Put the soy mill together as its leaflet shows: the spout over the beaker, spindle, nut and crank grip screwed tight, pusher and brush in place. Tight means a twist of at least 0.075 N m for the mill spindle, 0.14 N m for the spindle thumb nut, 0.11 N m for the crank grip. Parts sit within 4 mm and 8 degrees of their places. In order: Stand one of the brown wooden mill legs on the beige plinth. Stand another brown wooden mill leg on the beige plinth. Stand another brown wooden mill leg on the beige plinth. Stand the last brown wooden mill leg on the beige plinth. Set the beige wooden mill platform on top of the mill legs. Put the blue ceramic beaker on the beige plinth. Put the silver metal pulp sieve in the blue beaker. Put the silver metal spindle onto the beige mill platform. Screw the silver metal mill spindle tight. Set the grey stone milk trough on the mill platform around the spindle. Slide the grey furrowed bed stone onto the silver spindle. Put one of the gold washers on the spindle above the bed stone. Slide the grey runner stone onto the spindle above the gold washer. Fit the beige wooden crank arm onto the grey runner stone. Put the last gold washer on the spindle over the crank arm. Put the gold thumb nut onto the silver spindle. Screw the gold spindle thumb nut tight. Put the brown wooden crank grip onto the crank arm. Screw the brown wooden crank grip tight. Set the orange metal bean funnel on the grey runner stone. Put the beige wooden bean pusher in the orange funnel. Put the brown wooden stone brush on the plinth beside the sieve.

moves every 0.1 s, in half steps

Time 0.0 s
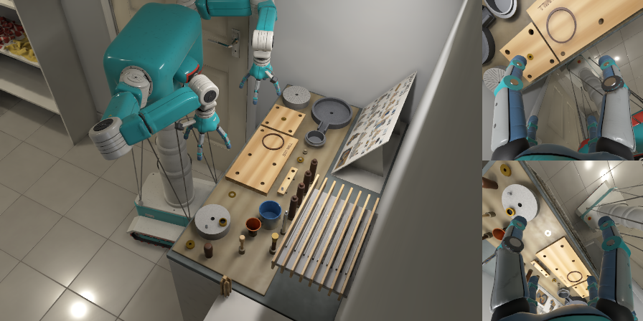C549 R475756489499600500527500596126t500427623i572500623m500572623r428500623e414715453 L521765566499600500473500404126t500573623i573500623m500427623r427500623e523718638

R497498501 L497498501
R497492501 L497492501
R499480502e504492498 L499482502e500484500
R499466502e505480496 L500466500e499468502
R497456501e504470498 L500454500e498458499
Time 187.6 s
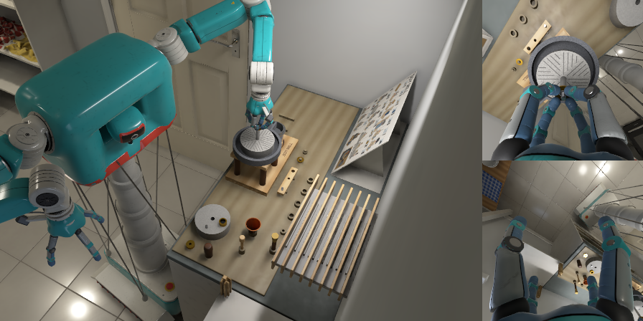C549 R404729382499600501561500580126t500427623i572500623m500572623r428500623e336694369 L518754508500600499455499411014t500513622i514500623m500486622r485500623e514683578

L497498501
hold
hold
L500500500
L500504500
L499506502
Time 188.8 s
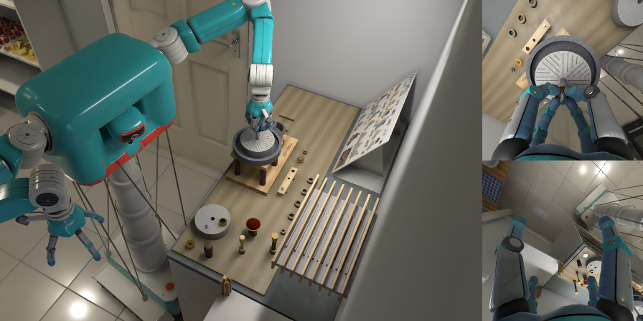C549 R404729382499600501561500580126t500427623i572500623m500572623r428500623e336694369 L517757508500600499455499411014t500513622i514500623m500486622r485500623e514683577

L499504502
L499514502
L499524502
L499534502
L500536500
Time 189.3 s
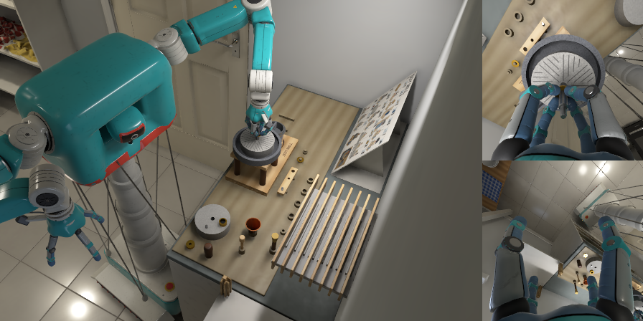C549 R404729382499600501561500580126t500427623i572500623m500572623r428500623e336694369 L517763508500600499455499411014t500513622i514500623m500486622r485500623e515686577

L499534502
L497526501
L499518502
L499508502
hold
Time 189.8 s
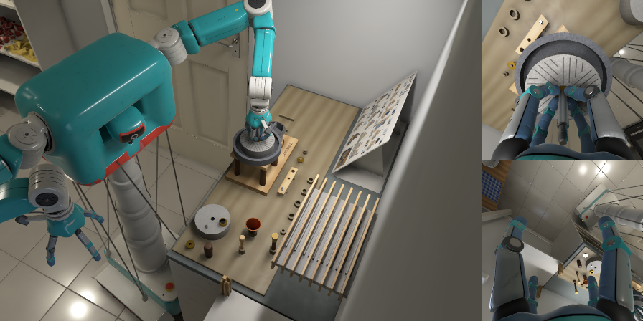C549 R404728382499600501561500580126t500427623i572500623m500572623r428500623e336694369 L517768508500600499455499411014t500513622i514500623m500486622r485500623e516688575

hold
L500498500
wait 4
Lt500499500i497500499m500502499r503500499
L499500502t500503501i502500500m500498500r499500500
L499502502t500508501i507500501m500493501r494500501
Lt500509501i508500501m500492501r493500501
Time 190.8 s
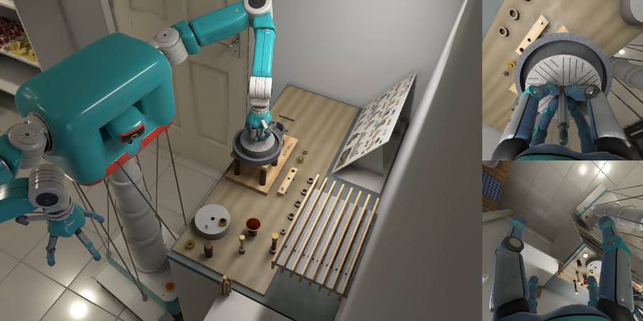C549 R404729382499600501561500580126t500427623i572500623m500572623r428500623e336694369 L518768507500600499455499411017t500515622i515500623m500485622r485500622e516688575

Lt500509501i508500501r492500501
Lt500506501i507500501m500495501r492500501
Lt500505501m500495501r493500501
Li505500500
Lt500503500m500496501r496500501
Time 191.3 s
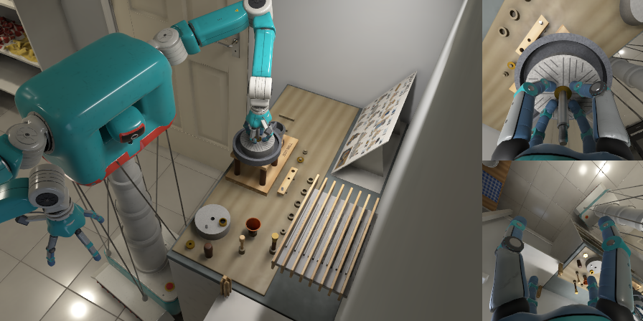C549 R404729382499600501561500580126t500427623i572500623m500572623r428500623e336694369 L518768507500600499455499411032t500523623i523500623m500479623r477500623e516688575

Lt500502500
L499492502t500500499i499500500m500499500r498500500
L499474502t500493498i491500497m500507497r507500497
L498448499500502500500t500498500i495500499m500504499r503500499
L496422495500504500500t500519505i518500505m500482505r483500505
